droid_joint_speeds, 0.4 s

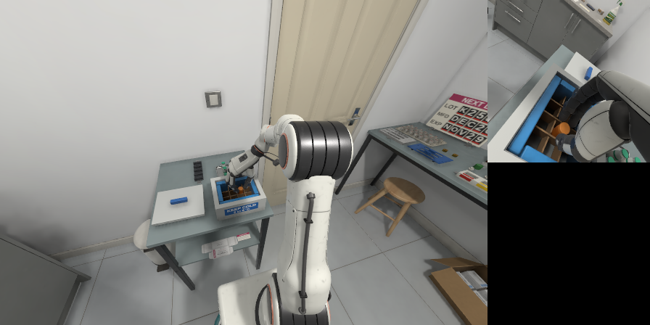R joints 14 20 104 13 88 -147, 537 12 95, -3 2 -100, -1 100 2, 22, tips 21 45 177, 34 88 178, 9 88 178, -14 57 91, -31 56 82. Torso joints 494. Base. Camera 24 134 710, 73 -20 -65, -26 -97 0

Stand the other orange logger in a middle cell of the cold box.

[0.08, 0.09, -0.34, -0.06, 0.15, 0.19, 0.80, 0.002, -0.005, 0.000, 0.000, 0.007, 0.000, 0.000, 0.007, 0.000, 0.001, 0.000, 0.007, 0.000, -0.001, 0.002, 0.000, 0.000, 0.000, 0.000]
